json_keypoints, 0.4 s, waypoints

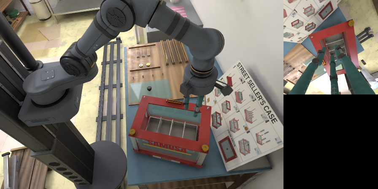R 612 -112 276, 0 0 -100, 6 -100 0, 37. Base. Camera 441 -501 875, -3 63 -77, 99 -8 -10
{"arm": {"points": [612.5, -112.8, 396.3, 610.9, -84.2, 276.4, 614.1, -140.6, 276.3]}, "base": [0.0, 0.0, 0.000]}

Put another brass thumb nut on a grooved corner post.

{"arm": {"points": [600.6, -21.7, 366.3, 586.3, 3.6, 246.5, 614.1, -45.6, 246.2]}, "base": [0.0, 0.8, 0.000]}
